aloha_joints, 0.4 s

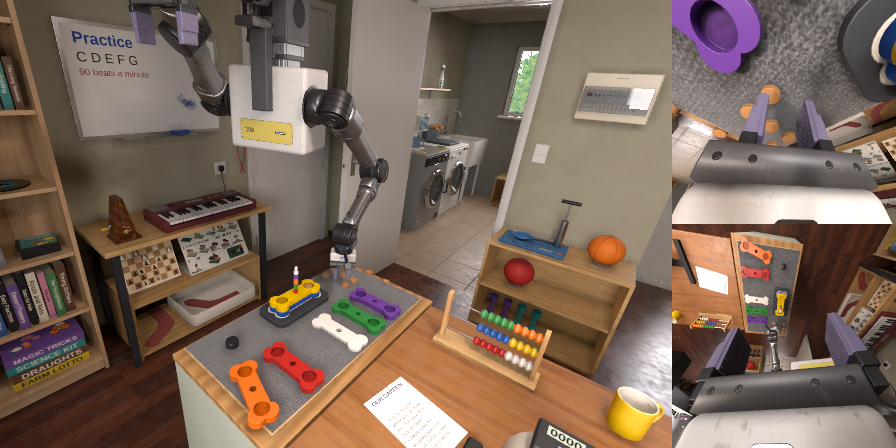R joints 124 -20 -109 20 -51 110 -138, 569 100 818, 0 0 -100, 0 -100 0, 94. L joints -53 12 1 114 9 -61 24, 37 296 70, 0 0 -100, 33 -94 0, 37. Torso joints 718. Base. Camera 1116 670 763, -86 -33 -39, -38 92 6
[-0.918, 0.201, 0.020, 1.985, 0.154, -1.064, 0.414, 0.39, 2.167, -0.342, -1.894, 0.352, -0.881, 1.921, -2.415, 1.00, 0.718, 0.000, 0.000, 0.000]

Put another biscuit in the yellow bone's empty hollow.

[-0.929, 0.218, 0.031, 1.913, 0.181, -0.983, 0.396, 0.39, 2.167, -0.342, -1.894, 0.353, -0.882, 1.921, -2.415, 1.00, 0.718, 0.000, 0.000, 0.000]
